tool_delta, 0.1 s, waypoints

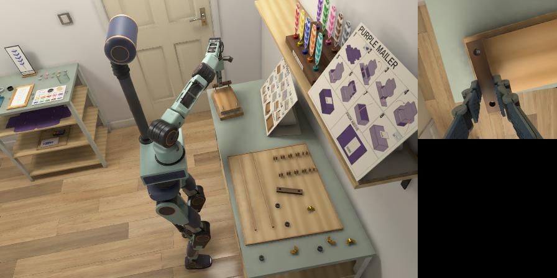R -87 1275 1647, -1 100 1, 23 1 -97, 23. Base. Camera 1399, -9 73 67, 99 12 0

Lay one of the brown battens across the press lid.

R500500504499501500487 B500500500
